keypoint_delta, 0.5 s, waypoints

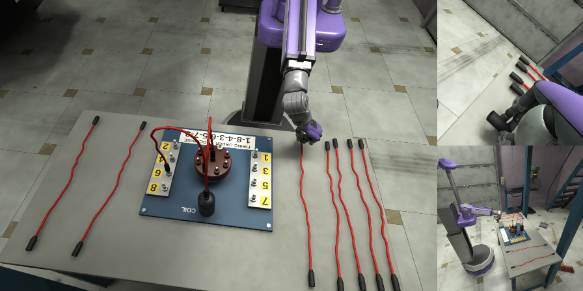R 345 791 591, -11 99 5, 99 11 -8, 8, tips 15 33 122, 25 58 122, 7 55 124, -8 28 65, -17 31 56. Base. Camera 823, 2 82 57, 100 -2 0

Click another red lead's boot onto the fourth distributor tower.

R510514485439469539418480536t505537482i496483494m497480490r500500499l500500501 B500500500
